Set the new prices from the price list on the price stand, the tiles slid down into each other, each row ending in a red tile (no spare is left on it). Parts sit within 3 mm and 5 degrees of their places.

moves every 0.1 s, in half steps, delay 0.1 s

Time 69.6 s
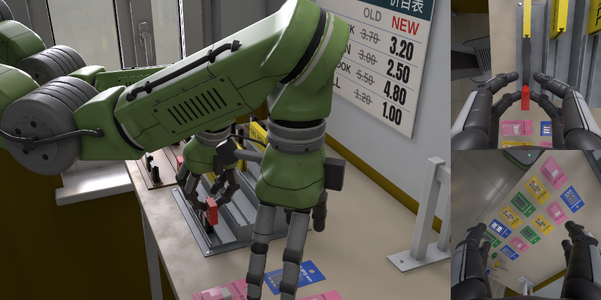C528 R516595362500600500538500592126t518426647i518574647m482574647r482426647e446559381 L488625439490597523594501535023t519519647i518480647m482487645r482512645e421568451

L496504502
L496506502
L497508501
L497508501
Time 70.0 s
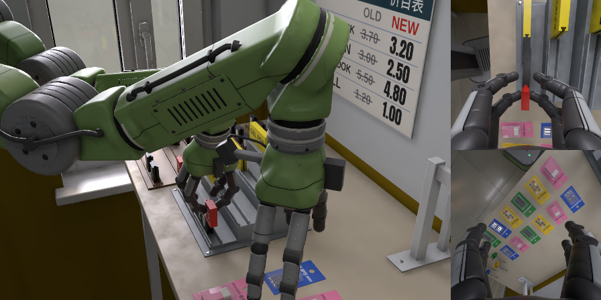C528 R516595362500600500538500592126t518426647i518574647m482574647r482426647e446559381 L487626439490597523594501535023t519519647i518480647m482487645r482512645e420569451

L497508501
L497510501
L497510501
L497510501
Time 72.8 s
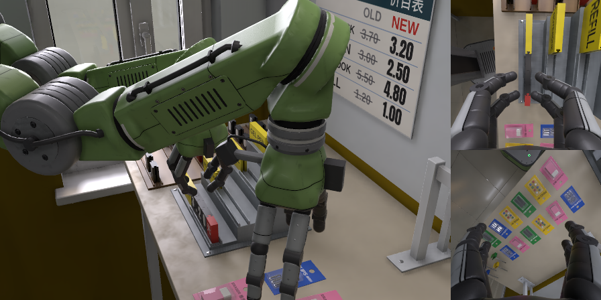C528 R516595362500600500538500592126t518426647i518574647m482574647r482426647e446559381 L481619450491597524594500535029t519522647i518477647m482480646r482519646e412571458

L443512590503500502500
L443520590e441518535
L443524590504500501500m500499500
L443526590
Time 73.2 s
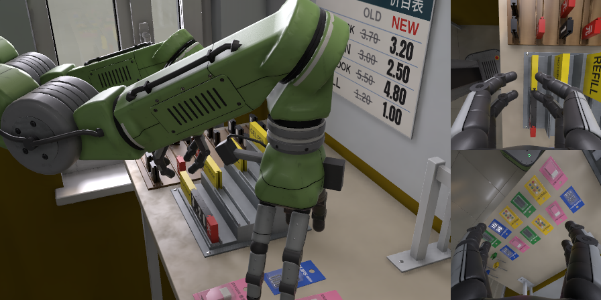C528 R516594362500600500538500592126t518426647i518574647m482574647r482426647e447559381 L469621469491596525594500534029t519522647i518477647m482479646r482521646e398576466

L442526588503498502500
L444524585503498502500
L448522583
L457518565
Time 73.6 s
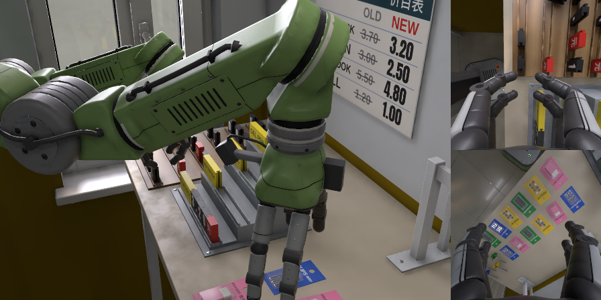C528 R516595362500600500538500592126t518426647i518574647m482574647r482426647e447559381 L458627488490596526594500535029t519522647i518477647m482478646r482521646e387581471

L470512545
L482506527504500501500
L490502512
hold
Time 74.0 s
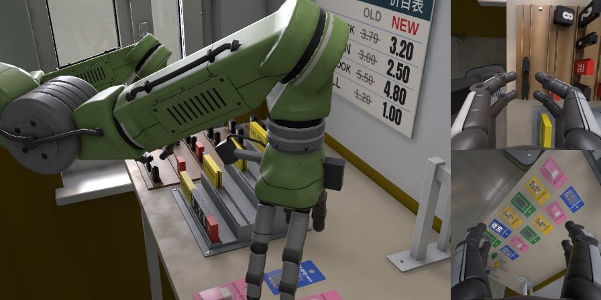C528 R516594362500600500538500592126t518426647i518574647m482574647r482426647e447559381 L452629497490596527594500535029t519522647i518477647m482478646r482521646e383582471

hold
hold
hold
hold
L497514501t500499500i500502499m500501500r500499500
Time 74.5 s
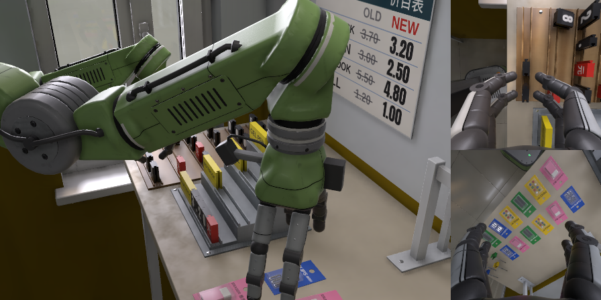C528 R516595362500600500538500592126t518426647i518574647m482574647r482426647e447559381 L452629497490596528594500535029t519522647i518477647m482478646r482521646e383582471

L498526499t500492497i500512496m500511496r500490497
L498526499t500498500i500502500m500502500r500499500
L497520501t500494499i500508498m500508498r500493498
L497512501t500487495i500518493m500518493r500482493
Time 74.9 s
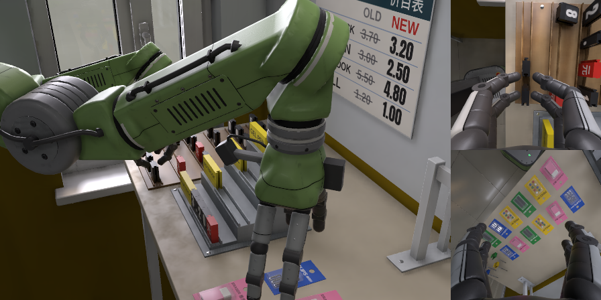C528 R516595362500600500538500592126t518426647i518574647m482574647r482426647e447559381 L452634497489596528594500535019t519518646i518483645m482483645r482517645e383583471

Lt500502501i500497501m500497501r500503501
Li500491503m500493503r500507503
Lt500507503i500490504m500492503r500508503
Lt500503501i500495502r500504502
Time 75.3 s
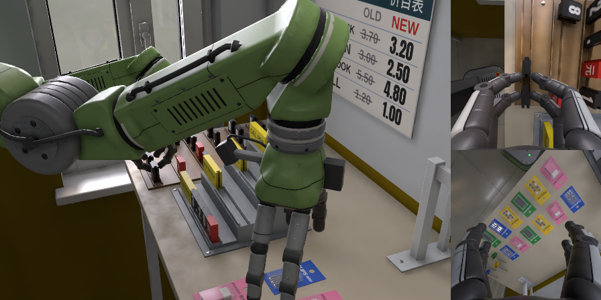C528 R516595362500600500538500592126t518426647i518574647m482574647r482426647e447559381 L452635497490596528594500535020t519518646i518482646m482482646r482518646e382584471

Li500499500m500509500r500490500
Lm500517494r500483494
Lm500517494r500483494
Lm500517493r500483493
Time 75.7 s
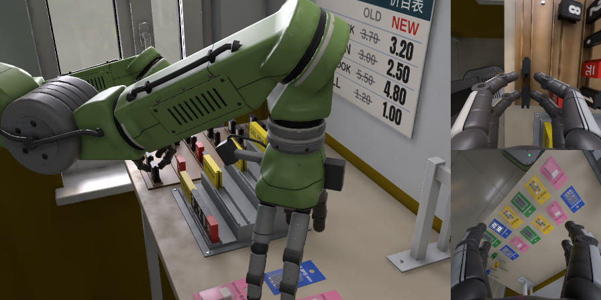C528 R516595362500600500538500592126t518426647i518574647m482574647r482426647e447559381 L452635497490596528594500535024t519520647i518480647m482487646r482513646e382584471

Lm500516493r500484493
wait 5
L497492501
L499482502
L501458498
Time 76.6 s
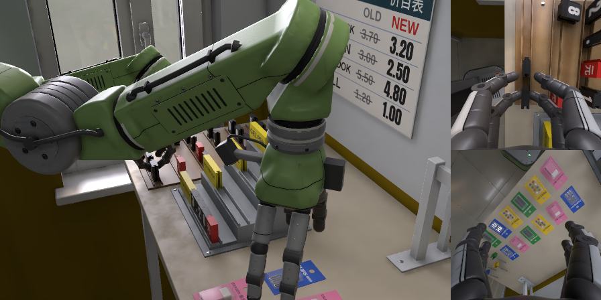C528 R516595362500600500538500592126t518426647i518574647m482574647r482426647e447559381 L452634497490596528594500535024t519520647i518480647m482488646r482512646e382584471

L507436493
L527426477
L547430462
L566446448
